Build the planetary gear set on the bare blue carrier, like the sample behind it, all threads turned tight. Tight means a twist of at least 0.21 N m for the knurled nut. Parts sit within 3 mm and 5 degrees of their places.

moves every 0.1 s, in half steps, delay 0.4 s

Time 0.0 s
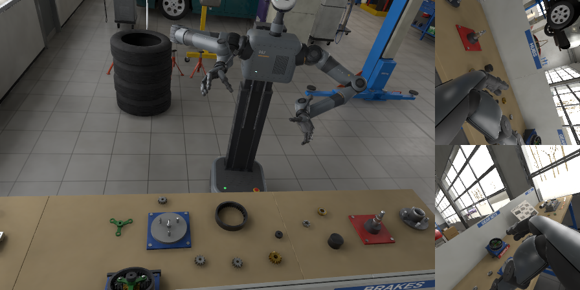C538 R521648539534542416412484456096t517487622i529606624m506607625r482607621e464634653 L622686536432490427435460565096t517513622i529394624m506393625r482393621e711662623

hold
B500500497
B500500490
B500500479
R497500501 B500500467
L496500500 B500500458
R496500503e502494501 B500500449
B500500442
B500500436
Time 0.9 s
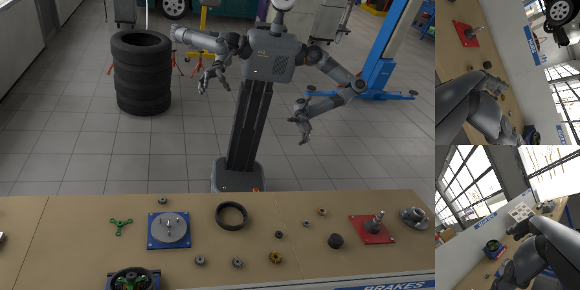C538 R516648542531542415410484460096t517487622i529606624m506607625r482607621e464634656 L617686535430490430438460568096t517513622i529394623m506393625r482393621e710662620

B500500430
R499500502 B500500425
L497498501 B500500422
B500500420
B500500418
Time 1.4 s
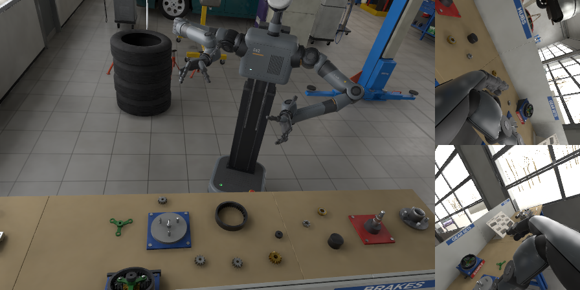C538 R491648561512542410403484479096t517487622i529606624m506607625r482607621e464633682 L588687533416490446454460579096t517513622i529394623m506393625r482393621e698662598

B500500419
B500500422
B500500426
B500500431
B500500436
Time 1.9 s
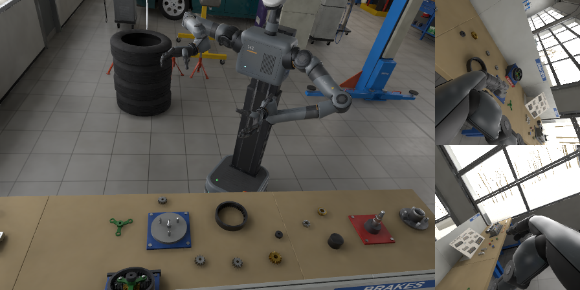C538 R464648596485542411402484509096t517487622i529606624m506607625r482607621e474634719 L548686540404490473479460589096t517513622i529394623m506393625r482393621e673662570

B500500444
L503500499 B500500452
R501500498 B500500461
B500500471
B500500481
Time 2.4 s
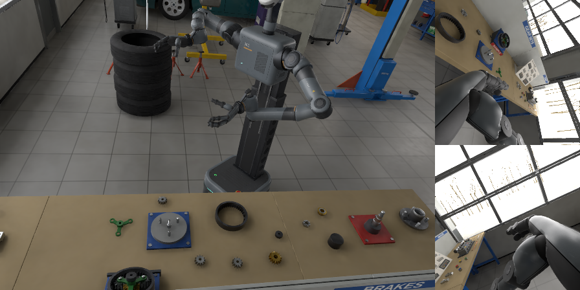C538 R449648632462542418407484534096t517487622i529606623m506607625r482607621e492634749 L516686556401490499503460592096t517513622i529394623m506393625r482393621e643662551

B500500491
R500500496e495506497 L504500497 B502500498
Re494504495 B508500501
R499498497 B515500501
B522500501
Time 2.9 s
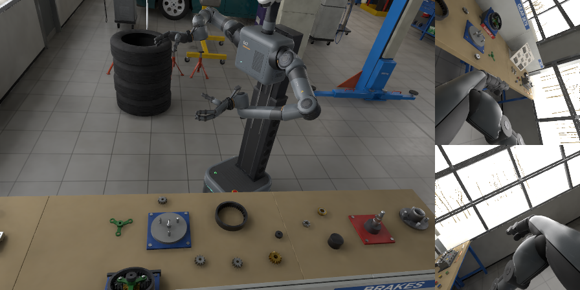C538 R446648649453542423412484545096t517487622i529606623m506607625r482607621e504634762 L503686566401490511514460591096t517513622i529394623m506393625r482393621e627662545

B529500500
B535500500
B541500500
L498502499 B547500500
B552500500
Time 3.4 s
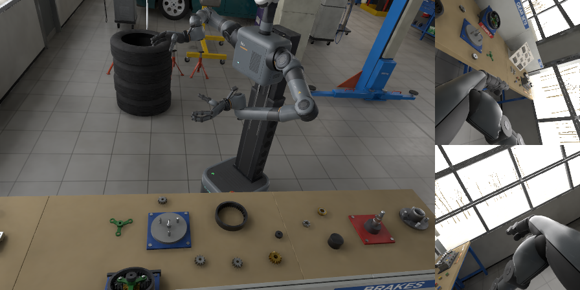C538 R441648644453542423412484545096t517487622i529606623m506607625r482607621e499634758 L498686561401490511514460591096t517513622i529394623m506393625r482393621e623662541

B557500500
B561500500
B564500500
B567500500
B569500500
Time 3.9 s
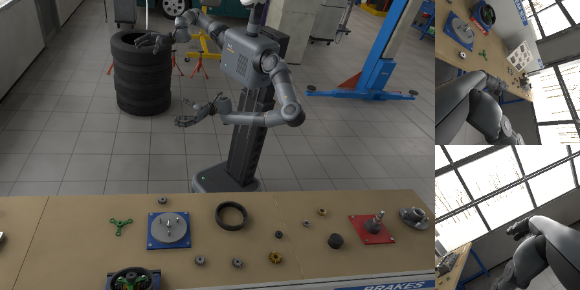C538 R421648629453542423412484545096t517487622i529606623m506607625r482607621e481634743 L479686546401490511514460591096t517513622i529394623m506393625r482393621e604662527

B571500500
B572500500
B572500500
R502500501 B572500500
B569500500
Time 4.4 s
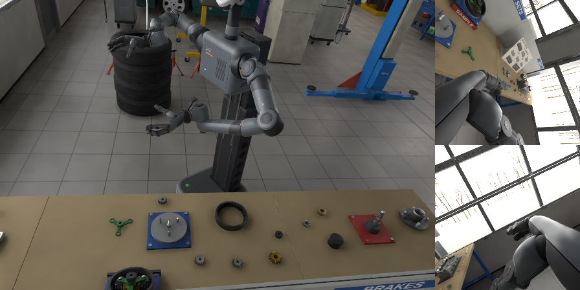C538 R393648606453542423412484545096t517487622i529606623m506607625r482607621e453634721 L450686523401490511514460591096t517513622i529394623m506393625r482393621e576662505

B568500500
B565500501
B562500501
B558500500
B553500500
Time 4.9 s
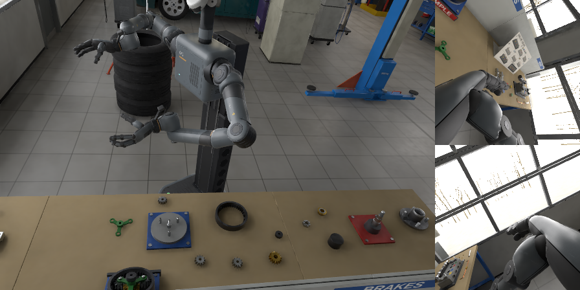C538 R362648581453542423412484545096t517487622i529606623m506607625r482607621e422634697 L419687498401490511514460591096t517513622i529394623m506393625r482393621e546662480

B549500500
B544500500
B537500500
B531500500
B525500500
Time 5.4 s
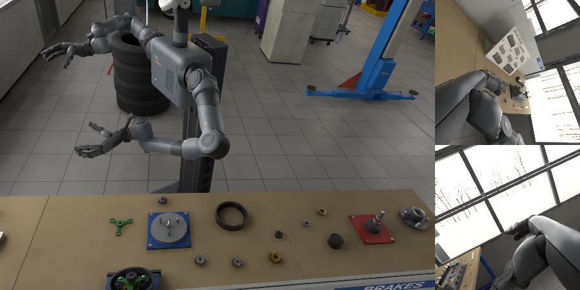C538 R336649561453543423412484545096t517487622i529606623m506607625r482607621e397634676 L394687478401490511514460591096t517513622i529394623m506393625r482393621e520662460

B518500500
B510500500
hold
B500500505
B499500514
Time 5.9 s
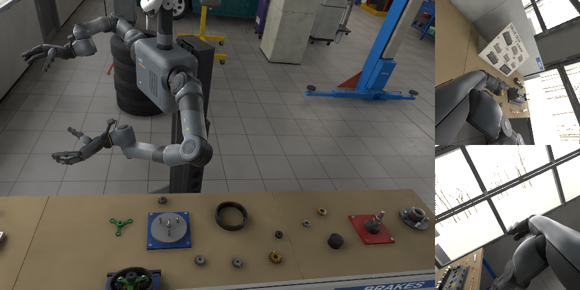C538 R322649550453543423412484545096t517487622i529606623m506607625r482607621e381634664 L380687467401490511514460591096t517513622i529394623m506393625r482393621e505662448

B500500526
R500500496 L500502496 B500500536
B500500545
R500500496 L502500496 B500500552
B500500558
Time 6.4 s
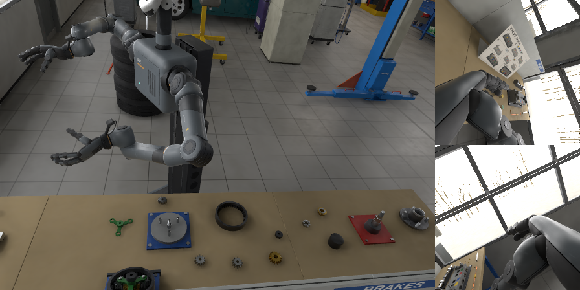C538 R322648546455542421411484543096t517487622i529606623m506607625r482607621e378634661 L382686465401490508512460591096t517513622i529394623m506393625r482393621e505662447

B500500564
L502500501 B500500571
R501500498 B500500575
B500500578
B500500581
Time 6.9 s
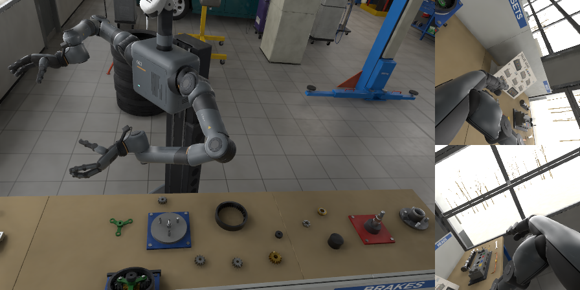C538 R329648518470542414405484525096t517487622i529606623m506607625r482607621e363634644 L403686450401490490494460592096t517513622i529394623m506393625r482393621e525662455

B500500582
B500500582
B500500581
B500500578
B500500573
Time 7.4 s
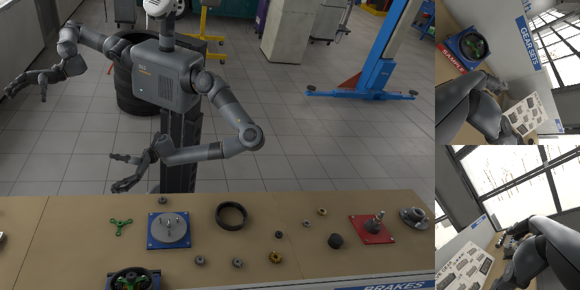C538 R349648481496542410401484497096t517487622i529606623m506607625r482607621e346633611 L440687436408490462468460586096t517513622i529394623m506393625r482393621e555661476

B500500569
B500500563
B500500556
R499500502 B500500548
B500500539
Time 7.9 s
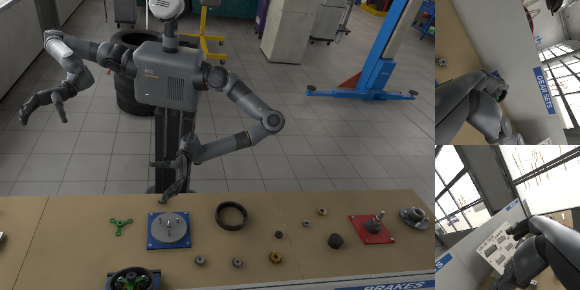C538 R380648450522542412406484469096t517487622i529606623m506607625r482607621e339633574 L479687434423490437445460573096t517513622i529394623m506393625r482393621e578661506

R497500501 B500500530
L497498501 B500500521
R497500501 B500500511
R496500503 L496500498
hold
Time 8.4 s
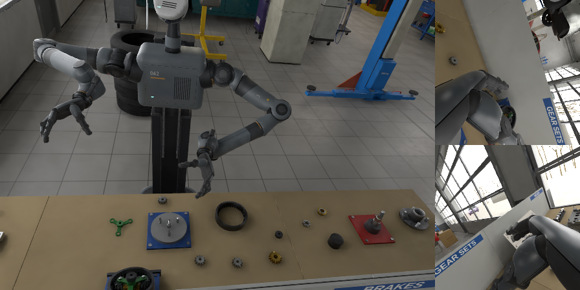C538 R404648436538542418414484452096t517487622i529606623m506607625r482607621e341634548 L505687439436490424432460562096t517513622i529394623m506393625r482393621e589661529

hold
hold
hold
hold
Lm500505500r500501500
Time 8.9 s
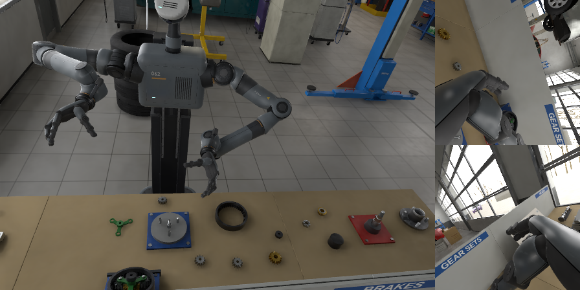C538 R407648435541542419415484449096t517487622i529606623m506607625r482607621e341634543 L508686440439490422430460560096t517513622i529394623m506393625r482393621e590662534

Lm500529496r502518501
Lm500553478r504547491
Li500501500m500553461r505562462
Lm500532456r503546447
Lm500512471
hold
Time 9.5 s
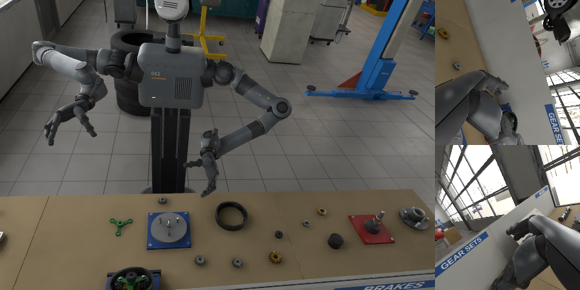C538 R407648435541542419415484449096t517487622i529606623m506607625r482607621e341634544 L508686440439490422430460560096t517513622i529394623m506403624r482398622e590662534

Lr500500494
Lm500500499
Rm500495500r500499500
Rm500471496r502482501
Rm500447478r504452490
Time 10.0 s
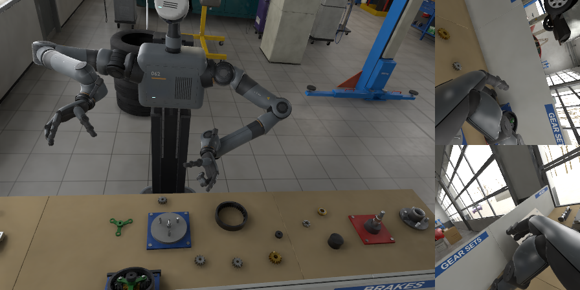C538 R407648435541542419415484449096t517487622i529606623m506607625r482607621e341634544 L508686440439490422430460560071t517513622i529395624m506456576r487460569e590662534

Ri500499500m500447461r505438462
Rm500468456r503456450
Rm500488471r501482462
Rr500497480
Rr500500492
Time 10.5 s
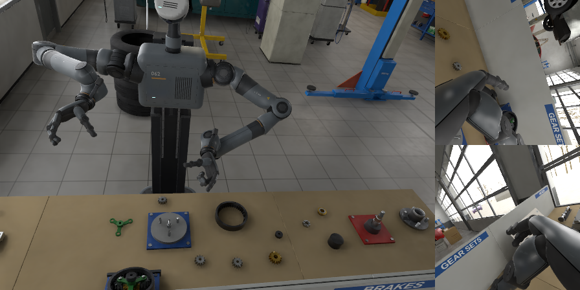C538 R407648435541542419415484449087t517487622i529606623m506576619r484585621e341634544 L508686440439490422430460560071t517513622i529395624m506456575r487460567e590662534

Rm500500499r500500495
hold
L502498496500498504500
L506496492501496512500
L511496488501494519500
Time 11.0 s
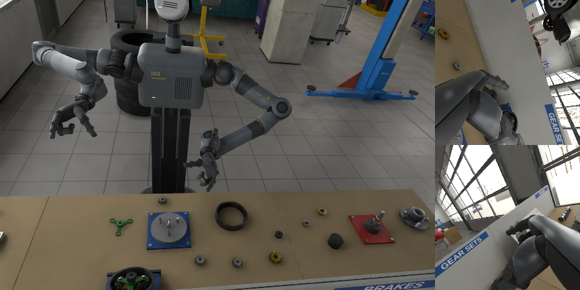C538 R407648435541542419415484449071t517487622i529605624m506544575r487540569e341634544 L508686440439490422430460560071t517513622i529395624m506456575r487460567e590662534

L513496484502492526500
L516494481501490532500
L523494478501488537500
L527494474502486544500e496508495
L531492471503484551500
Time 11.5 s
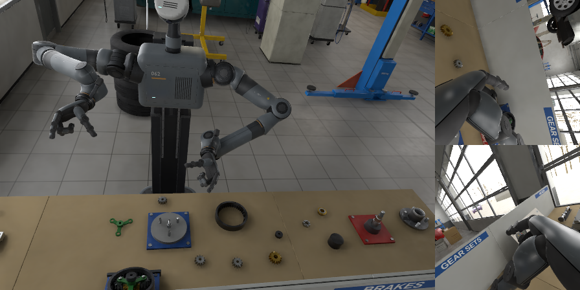C538 R407648435541542419415484449071t517487622i529605624m506544575r487540567e341634544 L509686438442486420432454558071t517513622i529395624m506456575r487460567e590663534

L536492469501482555500
L541496469500480561500e491520500
L546500468501478568500e491518500
L552502469499476572500e490520502
L557504469499472576500e488524501
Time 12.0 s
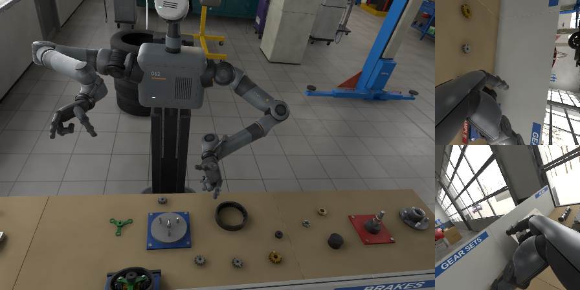C538 R407648435541542419415484449071t517487622i529605624m506544575r487540567e341634544 L516683431461468414448430549071t517513622i529395624m506456575r487460567e588666533

L558510471497472580500e487524502
L561514473494470585500e486524502
L565520475491466590500e485526503
L566526478491464592500e485526503
L566530482490462594500e484526505
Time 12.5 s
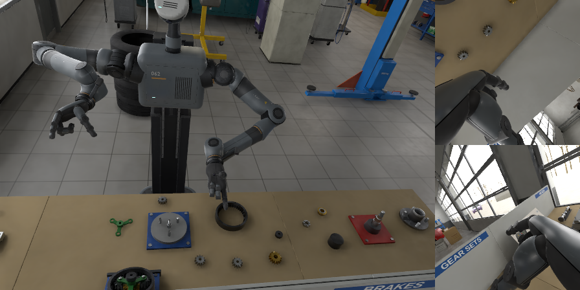C538 R407648435541542419415484449071t517487622i529605624m506544575r487540567e341634544 L531683422506456410491410543071t517513622i529395624m506456575r487460567e585672534

L566534485486460596500e483526507
L565538488484458595500e483526507
L560542493484456595500e483526507
L556544496482454596500e482526509
L554544496478452594500e481524510
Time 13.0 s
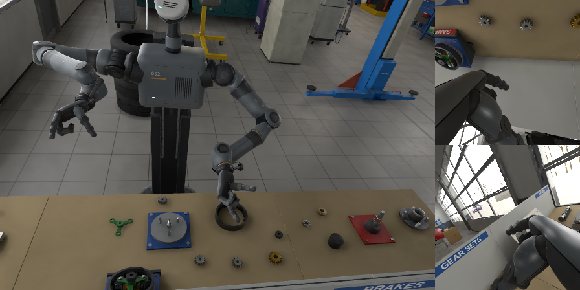C538 R407648435541542419415484449071t517487622i529605624m506544575r487540567e341634544 L551690416564480426546432557071t517513622i529395624m506456575r487460567e581679535

L552546500476448594500e481524510
L550544503476448589500e483522511
L547544504477448587500e483522511
L546542506476446585500e483520511
L545542508475444582500e482520513
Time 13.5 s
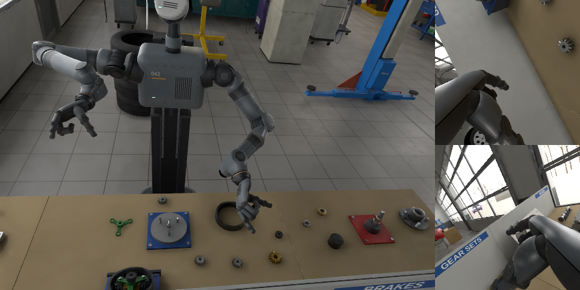C538 R407648435541542419415484449071t517487622i529605624m506544575r487540567e341634544 L568703415581541457549494587071t517513622i529395624m506456575r487460567e577686537

L545538510475446575500e482520513
L544536511477446571500e484518514
L543534513477448567500e485516512
L542534515478450560500e485514512
L540532514480450555500e486514511
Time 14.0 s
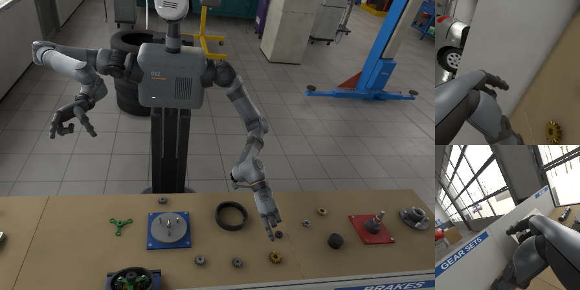C538 R407648435541542419415484449071t517487622i529605624m506544575r487540567e341634544 L579717417542587475487533594071t517513622i529395624m506456575r487460567e572691540

L537528515483454550500e486512509
L535528516484458544500e488512510
L532526517485462537500e488510510
L528522515487466534500e489508508
L524518515490472528500e492506507
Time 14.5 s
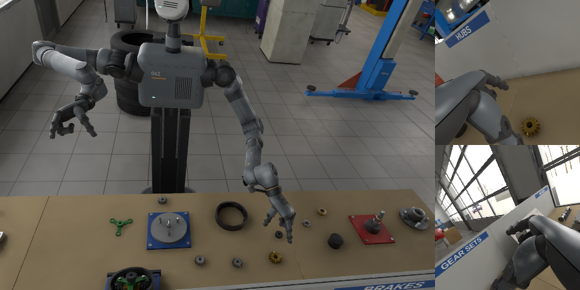C538 R407648435541542419415484449071t517487622i529605624m506544575r487540567e341634544 L590727421499594465428523565071t517513622i529395624m506456575r487460567e568696544

L520516513492478523500e495506506
L515512510493482517500e495504504
L509508505496488512500
L505504503
L502500501500498500500
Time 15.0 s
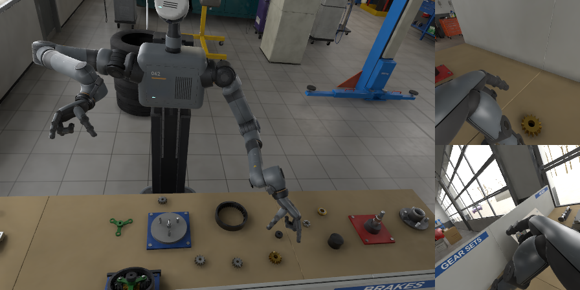C538 R407648435541542419415484449071t517487622i529605624m506544575r487540567e341634544 L597733424481585450406500534071t517513622i529395624m506456575r487460567e565698546

hold
L500500500500500500500
L500500500
hold
R504508502503500495500
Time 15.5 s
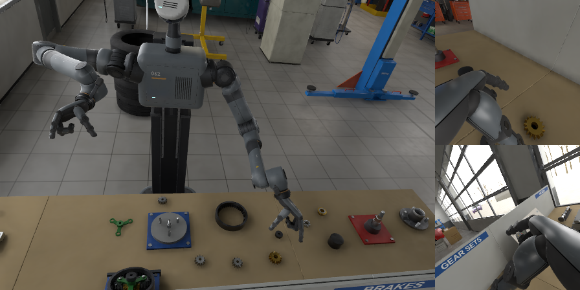C538 R407648435541542419415484449071t517487622i529605624m506544575r487540567e341634544 L600735426479581445404492525071t517513622i529395624m506456575r487460567e564699546

R509526505508498480500
R518546509513494462500
R527564517521494443500
R539574525528494424500e502542522
R553576532534496405500e504550527
R566574539539502385500e507560531
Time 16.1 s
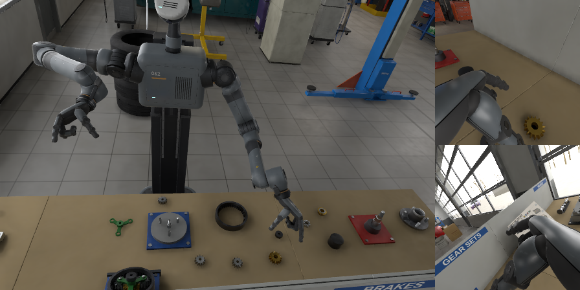C538 R409652436546541421415495448071t517487622i529605624m506544575r487540567e341635544 L600735426479581445404492525071t517513622i529395624m506456575r487460567e564699546

R574560543546510368500e510566532
R573540542552518351500e518574539
R565522536559526339500e525576542
R551508527566532329500e532576543
R534502513572540323500e539578543
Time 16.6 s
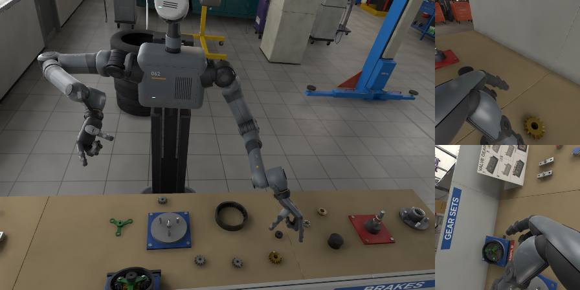C538 R423671444571509430449575458071t517487622i529605624m506544575r487540567e342648550 L599735426479581445404492525071t517513622i529395624m506456575r487460567e564699546

R512508499577546317500e549578541
R495524493581550319500e556572540
R485554490585552323500e563570539
R489582494584554330500e575572539
R502602505582558338500e578566536
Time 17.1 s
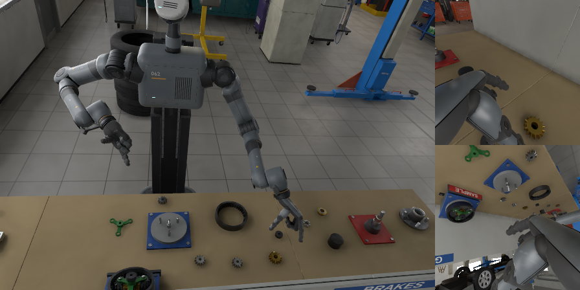C538 R434675450519477405581558502071t517487622i529605624m506544575r487540567e350670561 L599735426479581445404492525071t517513622i529395624m506456575r487460567e564699546

R520618522584556352500e575554530
R541624539582554369500e571544528
R559620551577550387500e569536523
R571606559572546405500e562528519
R577588565566540421500e556522513
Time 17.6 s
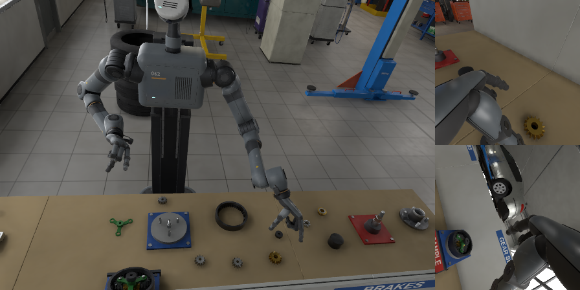C538 R432698450493559420551433446071t517487622i529605624m506544575r487540567e367689571 L599735426479581445404492525071t517513622i529395624m506456575r487460567e564699546

R574566561556532439500e545516510
R564548554546524454500e536512505
R549532541534516470500e525508504
R530518525520508483500e515506501
R512506511508502493500
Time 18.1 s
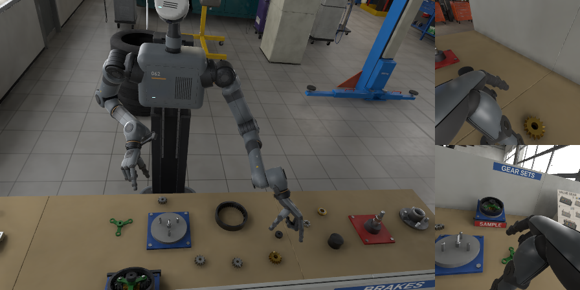C538 R451728468540585466465480408071t517487622i529605624m506544575r487540567e386698578 L600735426479581445404492525071t517513622i529395624m506456575r487460567e564699546

R501500503503500499500
hold
hold
Rt500502500i500496501 L493512487500504500500t500498500i500504501
Rt500507502i499488502 L487528473500510500500t500493502i499512502
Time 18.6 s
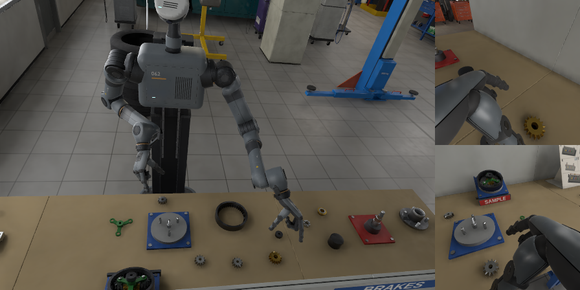C538 R461734476554581479454508412071t517487622i529605624m506544575r487540567e392700579 L599735426479581445404492525071t517513622i529395624m506456575r487460567e564699546

Rt500512502i498484501 L483540464500514500500t500488502i498516501
Rt500514501i499487500 L480546460500516500500t500486501i499513500
Ri499489500 L481546463500516500500i500504500
Rt500505499i500495500 L484542469498514499500t500495499i500503500
R500500500t500504499i500495500 L489538478t500496499
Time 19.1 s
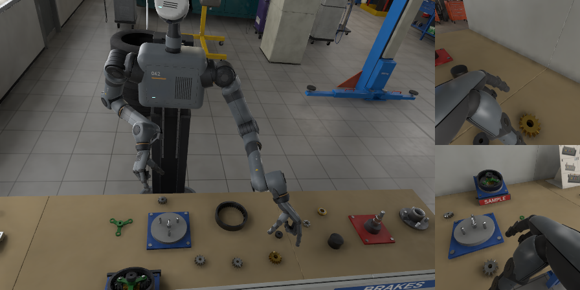C538 R461734476554581479454508412063t517491623i528597625m506544575r487540567e392700579 L598739422476581446405492530063t517509623i528403625m506456575r487460567e563699544

Rt500499500i500499500 L489532486500502500500t500497501i499510500m500500499r500499499
Rt500508500i499491499m500500499r500500499 L494524490t500499500i500501500m500500501r500499500
Rt500501500i500499500m500500501r500499500 L497518494t500497500i500503500m500500499
Rt500502500m500500501r500500501 Lt500489499i499509499m500500498r500500498
Rt499502500r500500501 Lt499500499i500498500m500499500r500501500
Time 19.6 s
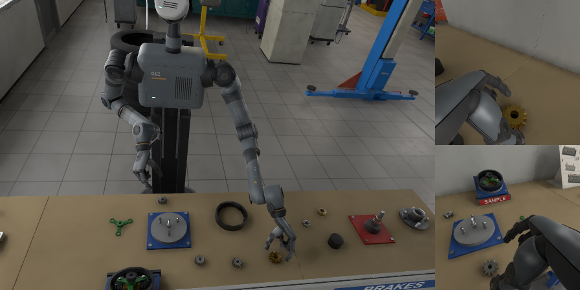C538 R461734476554582479454508412043t517504624i527583625m506544575r487540567e392700579 L593751414470581449409492540044t517496624i527414625m506456575r487460567e561698535

Rt500502500i500501500 Lt500502499m500500501
Rm500500499 Lt500505500i501492500r500500501
Rt500500499i500499500
Rt500510499i499488499m500500498r500500498 Li500499500
Rt500502500i500500501m500500501r500500499 L500502500t500493500i499506500
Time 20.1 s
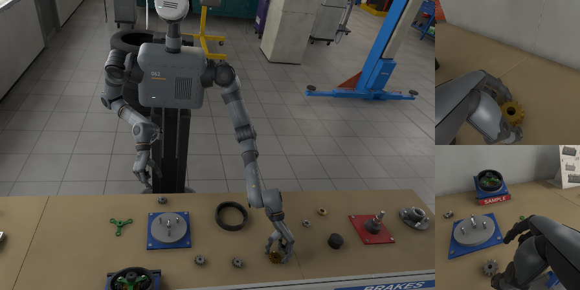C538 R461734476554582479454508412038t517508624i527582625m506544576r487540567e392700579 L592754413470581449409492540036t517490624i527419625m506456574r487460566e559698532

Ri500503500m500500501 L500504500t500488500i499512500
Rm500500501r500500501 Li499512500
Lt500492500i499512500
L500500500t500502500i500503500
Lt501494499i500509498m500500498r500500498
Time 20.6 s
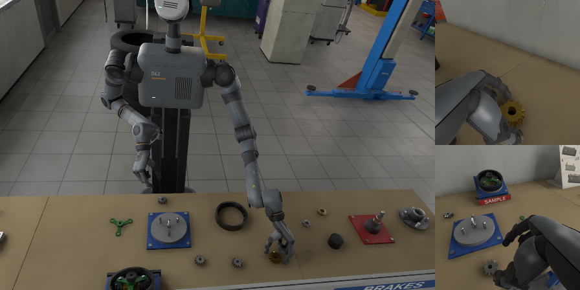C538 R461734476554582479454508412031t517513623i526577625m506544575r487540566e392700579 L593754413471581449409492540037t517490624i527417625m506456575r487460566e559698532

Lt501485497i499515496m500500497r500500497
Lt502481497i499517496
Lt502478496i499519495m500500497r500500497
Li498521495m500500497r500500497
Lm500500497
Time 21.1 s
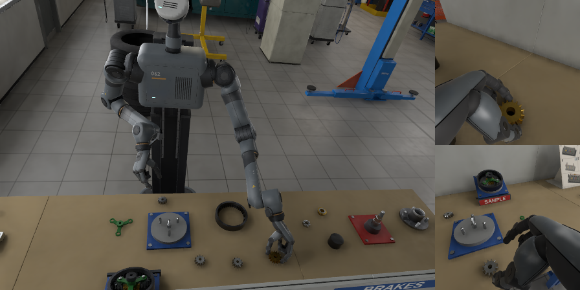C538 R461734476554582479454508412035t517511624i527582625m506544575r487540567e392700579 L593755413470581449409492540027t517485624i526427625m506456574r487460565e559698532

L496492500m500500497r500500497
L489480503t503482497i499517496m500500497
L474470507t503489499i499511498m500500497r500499497e505504521
L454466510t504491499i500509498m500500497
L443466511500506500500t504489499i499510498m500500497r500499498
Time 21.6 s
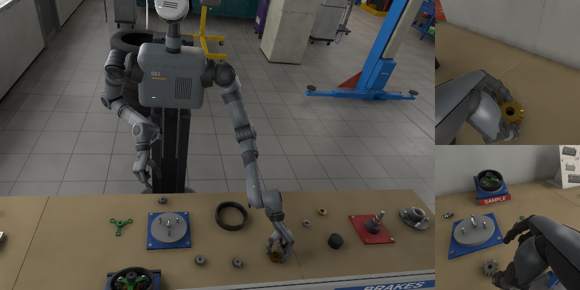C538 R461734476554582479454508412035t517511624i527582625m506544575r487540567e392700579 L592754413470581449409492540025t515483623i526428625m506456569r487460561e559698532

L438472511500514500500t503487498i499512497m500499498r500499498
L434476511500522500500t503484498i499515497r500499499
L426476513500530500500t503482497i499517496m500499499r500499499
L418476514500536500500t503480496i499518495e525492526
L416478515500540500500t503478496i498521494e528488519
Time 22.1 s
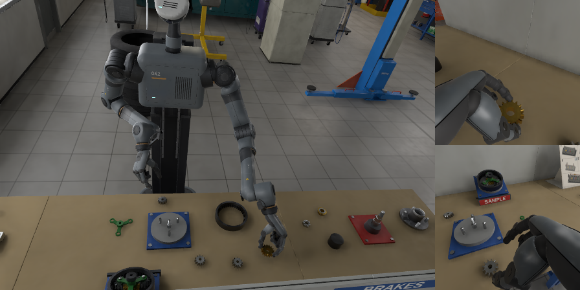C538 R461734476554582479454508412035t517511624i527582625m506544575r487540567e392700579 L582747415469581450410492543026t516484624i526427625m506456564r487458557e559700538

L415480517501540498500t503479496e527488514
L414482514501538498500e523486508
L412484513500538500500
L412484513500538500500
L414484514500538500500
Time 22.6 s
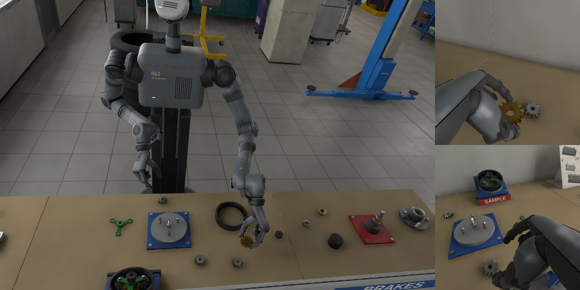C538 R461734476554582479454508412035t517511624i527582625m506544575r487540567e392700579 L560741419456581462427493568025t515483623i526428625m506455563r486457556e563699544

L414484514500538500500
L414486514500538500500
L412488513501538498500
L412488513501538498500
L414488514503538499500
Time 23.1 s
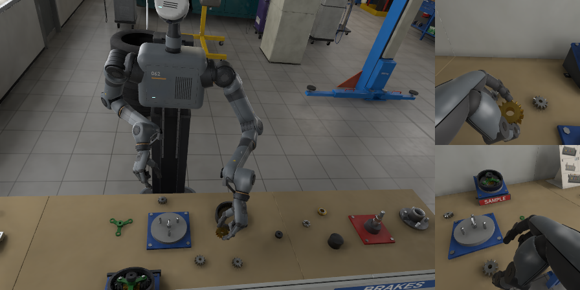C538 R461734476554582479454508412035t517511624i527582625m506544575r487540567e392700579 L536737423447582479455493589025t515483623i526428625m506455563r486457556e567696545

L411488515502538501500
L409490514500538500500t505480496
L417494513500534500500
L428496512500524500500
L438496511500514500500
